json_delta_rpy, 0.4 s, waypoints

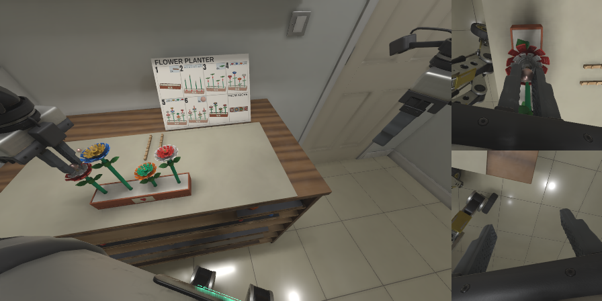R 440 -251 265, 0 0 -100, 76 -65 0, 78. L 229 424 188, 0 0 -100, 99 17 0, 15. Base. Camera 117 20 468, 65 17 -74, 26 -97 0

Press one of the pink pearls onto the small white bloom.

{"right": {"position": {"x": 0.0, "y": 0.0, "z": -0.1}}, "left": {"position": {"x": -0.3, "y": 0.9, "z": -14.5}, "grip": 0.07}}
